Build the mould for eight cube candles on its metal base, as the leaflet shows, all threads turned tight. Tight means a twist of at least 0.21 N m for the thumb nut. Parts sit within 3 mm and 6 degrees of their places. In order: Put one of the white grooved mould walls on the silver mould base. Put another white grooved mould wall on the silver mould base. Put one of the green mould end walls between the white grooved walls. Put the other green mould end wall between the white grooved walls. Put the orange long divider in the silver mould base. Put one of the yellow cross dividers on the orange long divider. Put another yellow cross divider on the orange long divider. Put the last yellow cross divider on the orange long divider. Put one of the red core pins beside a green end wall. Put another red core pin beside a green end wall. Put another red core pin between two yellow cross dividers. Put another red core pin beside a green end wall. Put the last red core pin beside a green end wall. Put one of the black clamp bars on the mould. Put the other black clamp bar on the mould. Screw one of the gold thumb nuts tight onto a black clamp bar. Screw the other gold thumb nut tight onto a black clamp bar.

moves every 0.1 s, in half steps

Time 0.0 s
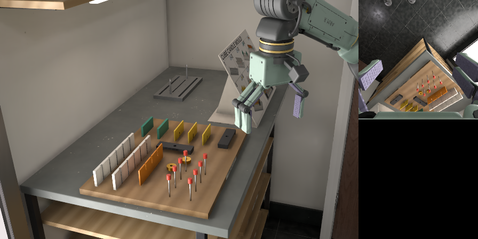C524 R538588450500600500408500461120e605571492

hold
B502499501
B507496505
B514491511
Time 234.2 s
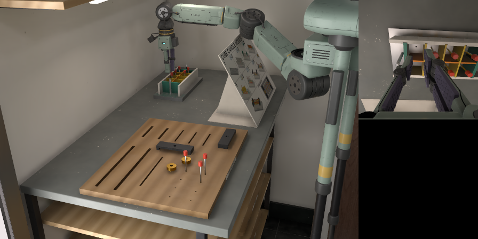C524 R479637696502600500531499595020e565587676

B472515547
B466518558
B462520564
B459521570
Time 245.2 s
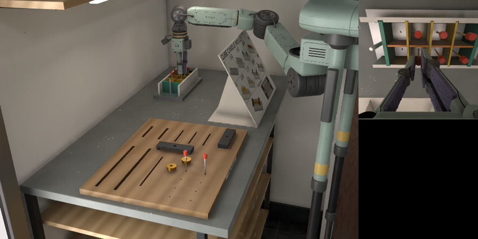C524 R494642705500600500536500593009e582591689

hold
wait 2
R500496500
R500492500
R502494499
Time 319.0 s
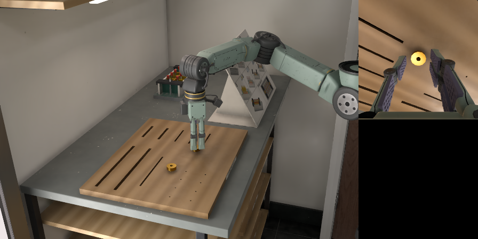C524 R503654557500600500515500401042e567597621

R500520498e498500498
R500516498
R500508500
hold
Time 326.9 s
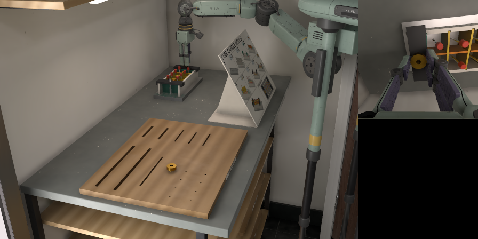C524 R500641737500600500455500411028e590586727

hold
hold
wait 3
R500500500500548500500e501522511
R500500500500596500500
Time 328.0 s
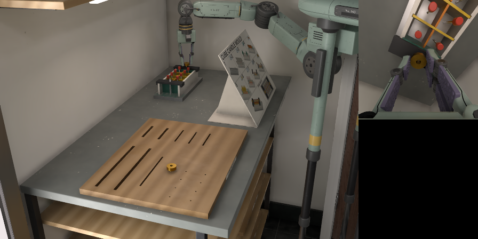C524 R500641737500600500400500498028e590590728

R500500500500582500500e498500499
R500500500500554500500
R500500500500540500500e500506503
R500500500500538500500
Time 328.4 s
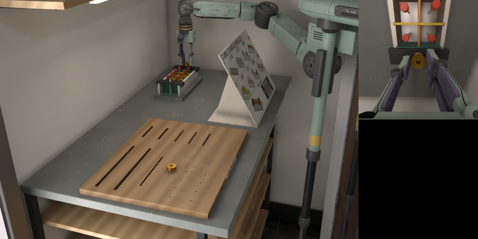C524 R500641737500600500408500539028e590590728

R499500502500538500500
R500500500500542500500
R500500500500568500500
R502500501500596500500e500504503
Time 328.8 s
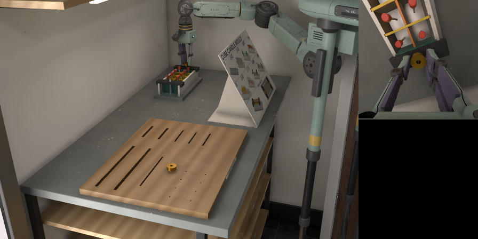C524 R500641737500600500433500574028e590589728

R502500501500612500500
R502500501500614500500
R500500500500612500500e499504502
R502500501500612500500
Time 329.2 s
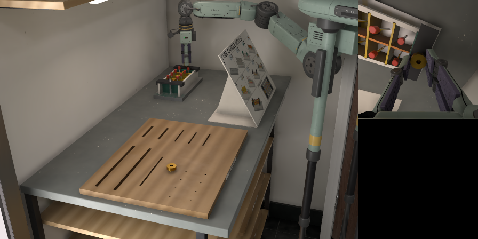C524 R500641737500600500512500599028e590589728

R502500501500612500500
R502500501500614500500e500504503
R502500501498612499500
R502500501498614499500
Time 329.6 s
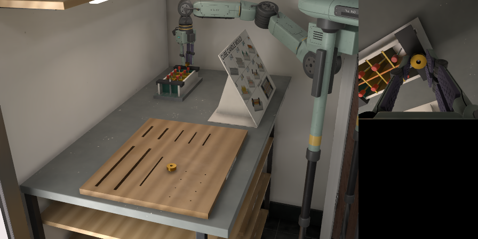C524 R500642737500600499582501557028e590590728

R502500501500614500500e502500501
R502500501501612498500
R502500501500614500500e498498499
R502500501500614500500e500506503
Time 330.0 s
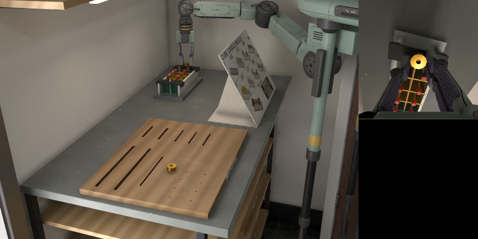C524 R500642737499600500597501475028e590589728

R502500501498614499500
R501500498500612500500
R501500498500614500500e498488496
R500500500498608499510
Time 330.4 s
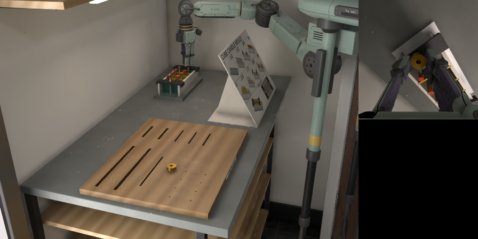C524 R500642737499600500547500412028e590588728

R500500500498566499507
hold
R501500498500504500500
R500500500500492500500
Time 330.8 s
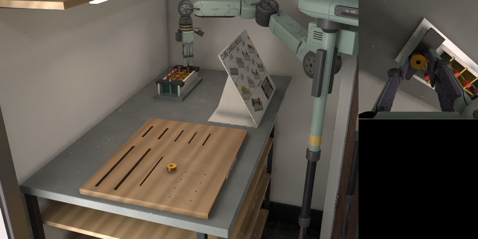C524 R500642737500600500528500404035e590587727

R500498500500450500500
R498498499500408500500
R500498500500388500500
R500498500500386500500
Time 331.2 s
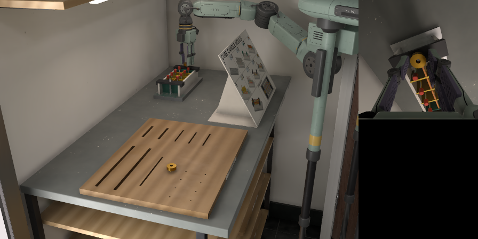C524 R500641737500600500582500443035e590589728

R500500500500384500500
R500502500500384500500
R500500500500382500500
R500500500500382500500
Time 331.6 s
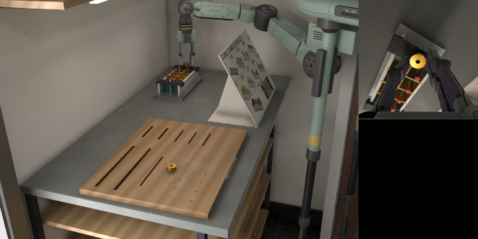C524 R500641737500600500597500525035e589593730

R500500500502384501500
R500500500500382500500
R500500500500384500500
R500500500500394500500
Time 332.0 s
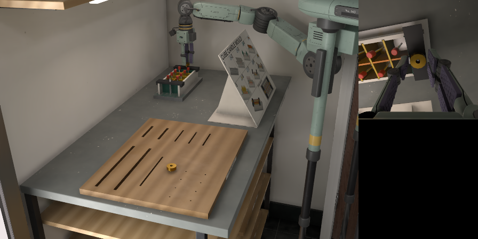C524 R500641737500600500543500590035e589595730

R500500500500434500500
R500500500500476500500
hold
R500500500
hold
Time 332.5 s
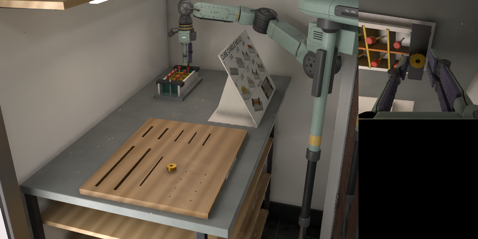C524 R500641737500600500524500597035e589596731

hold
hold
R500500497
hold
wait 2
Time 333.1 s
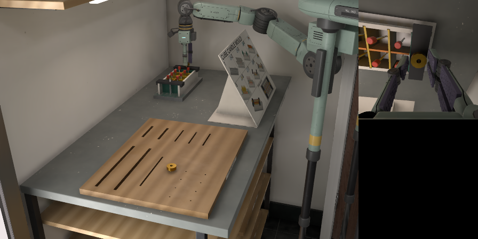C524 R500641737500600500524500597035e589596731

R499500502500452500500
R500500500500404500500
R500502500500386500500
R500500500500386500500
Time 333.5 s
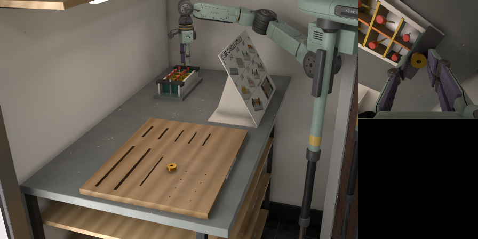C524 R500641737500600500469500595035e589598731

R500500500500382500500
R500500500500386500500
R500502500500384500500
R500500500500384500500
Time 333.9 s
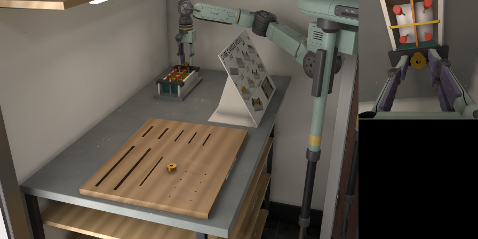C524 R500641737500600500412500547035e588600732

R500500500500386500500
R500500500500384500500
R500500500500386500500
R500500500500382500500
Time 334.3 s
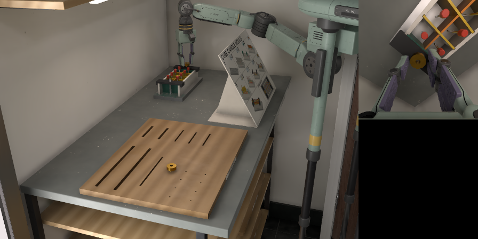C524 R500641737500600500411500454035e588602732

R500500500500382500500
R500500500500392500500
R500500500502434501500
R500502500502478501500
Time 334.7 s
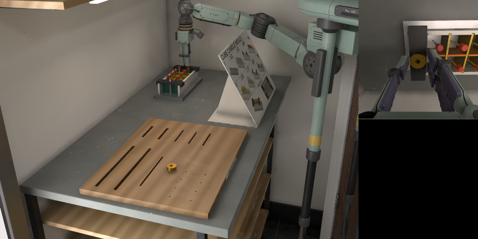C524 R500641737500600500465500406035e588603732

hold
hold
R500500500500500500465
hold
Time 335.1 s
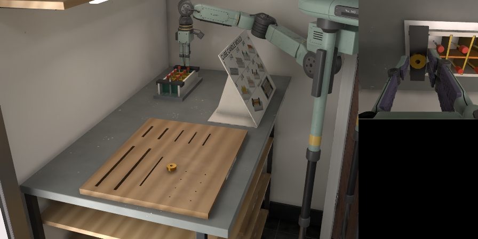C524 R500641737499600500467500406035e588603732

hold
hold
hold
hold
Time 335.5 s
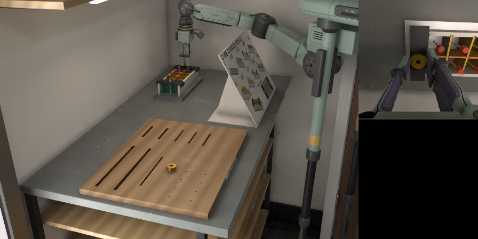C524 R500641737499600500467500406028e588603732

R498500499498508499500
R498500499498548499500
R498500499500590500500
R500500500500612500500
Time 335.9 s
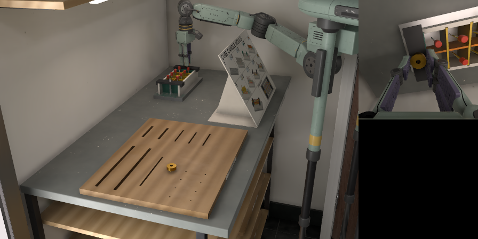C524 R500641737500600500437500422028e588602732

R500500500500612500500
R500500500500582500500
R498500499500552500500
R498500499500540500500
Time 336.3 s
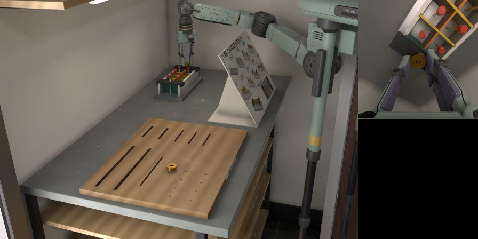C524 R500642737500600500403500475028e588601732

R498500499500538500500
R500500500500538500500
R500500500500542500500
R500500500500568500500
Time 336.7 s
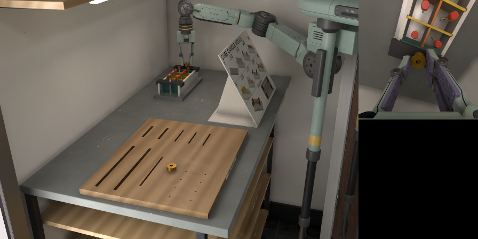C524 R500642737500600500400500505028e588600732

R498500499500598500500
R498500499500612500500
R500500500500616500500
R500500500500614500500
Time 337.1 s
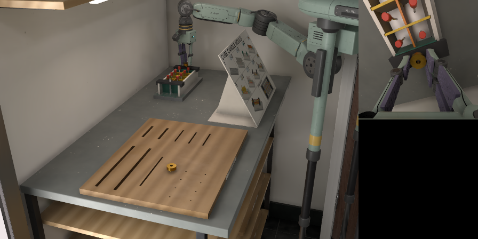C524 R500642737500600500425500566028e589598731

R500500500500616500500
R500500500500612500500e498498499
R500500500500608500500
R500500500500582500500
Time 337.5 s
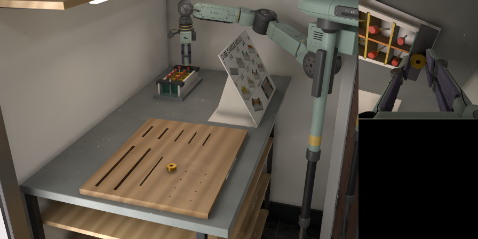C524 R500642737500600500511500599028e589597731

R500500500500552500500
R500500500500540500500
R500500500500538500500
R500500500500538500500
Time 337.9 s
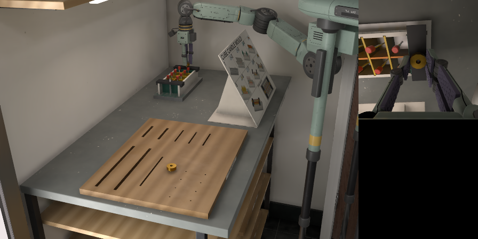C524 R500642737500600500541500591028e589596731

R500500500500544500500
R501500498500570500500
R501500498500598500500
R501500498500608500500
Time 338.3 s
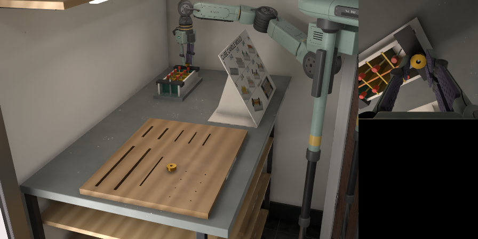C524 R500642737500600500584500555028e589594730

R500500500500612500500
R500500500500616500500
R501500498500614500500
R500500497500614500500
